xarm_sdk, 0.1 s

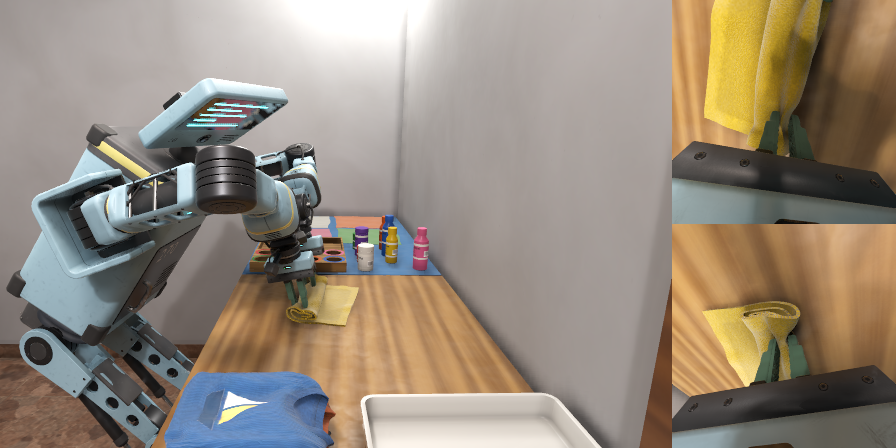R 446 -70 29, 22 11 -97, -98 2 -22, 14. L 448 75 29, 21 -12 -97, -98 0 -21, 14. Base. Camera 610 -1082 455, -8 97 -22, 100 8 2
right.set_servo_cartesian([446.5, -70.3, 29.0, -167.4, 6.5, -89.7])
right.set_gripper_position(107)
left.set_servo_cartesian([447.7, 75.2, 28.8, -167.6, -7.0, -91.8])
left.set_gripper_position(109)
base.move(0.0, 0.0, 0.0)

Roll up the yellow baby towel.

right.set_servo_cartesian([444.3, -69.8, 29.0, -167.5, 6.5, -89.7])
right.set_gripper_position(61)
left.set_servo_cartesian([445.5, 75.7, 27.8, -167.6, -7.0, -91.8])
left.set_gripper_position(55)
base.move(0.1, 0.1, 0.0)
